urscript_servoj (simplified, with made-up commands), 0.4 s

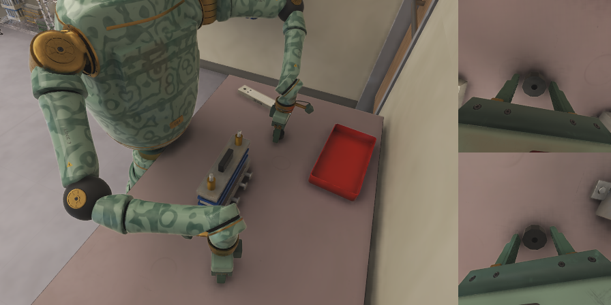R joints 53 30 -53 75 89 -111 -148, 527 -239 15, 0 0 -100, -60 80 0, 61. L joints 92 57 -124 112 91 -68 94, 384 292 18, 0 0 -100, 24 -97 0, 61. Torso joints 381. Base. Camera 705 -496 752, -40 57 -72, 79 61 5
right: servoj([0.9184, 0.5180, -0.9195, 1.3114, 1.5472, -1.9458, -2.5836])
right: rq_move(113)
left: servoj([1.6112, 0.9865, -2.1568, 1.9613, 1.5952, -1.1824, 1.6346])
left: rq_move(113)
set_torso([0.381])
set_base([0.000, 0.000, 0.0000])

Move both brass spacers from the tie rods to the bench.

right: servoj([0.9269, 0.5256, -0.9198, 1.3300, 1.5693, -1.9681, -2.5453])
left: servoj([1.6317, 0.9961, -2.1532, 1.9768, 1.6169, -1.2030, 1.6189])
set_base([0.000, 0.000, -0.0001])
